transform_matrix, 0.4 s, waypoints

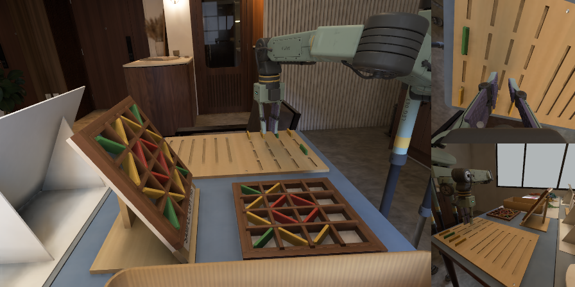R 581 -262 69, -1 1 -100, 100 -7 -1, 21. Base. Camera 1001 452 354, -28 -88 -38, -94 33 -5
matrix: 0.073 0.997 -0.005 0.581 0.997 -0.073 0.006 -0.262 0.005 -0.006 -1.000 0.069; gripper: 0.021
base: 0.000 0.000 0.000

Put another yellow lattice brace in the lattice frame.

matrix: 0.250 0.968 -0.002 0.553 0.968 -0.250 0.005 -0.349 0.004 -0.004 -1.000 0.057
